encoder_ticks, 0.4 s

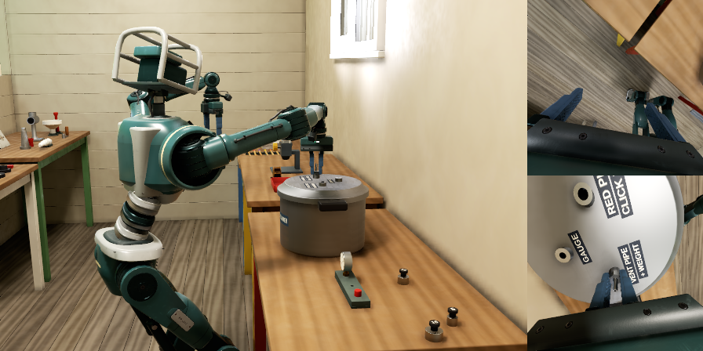R joints 106 12 -102 60 -72 90 -13, 568 -67 251, 1 0 -100, -86 51 0, 17. L joints 152 69 -133 92 110 -106 18, 401 440 351, 0 0 -100, 0 -100 0, 110. Torso joints 331. Base. Camera -506 -1622 629, 47 86 -20, 87 -49 -1
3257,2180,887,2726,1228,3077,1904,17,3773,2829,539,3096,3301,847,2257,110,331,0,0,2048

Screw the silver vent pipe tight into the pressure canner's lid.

3274,2170,852,2719,1259,3063,2363,0,3772,2827,539,3094,3301,847,2256,110,331,0,0,2048
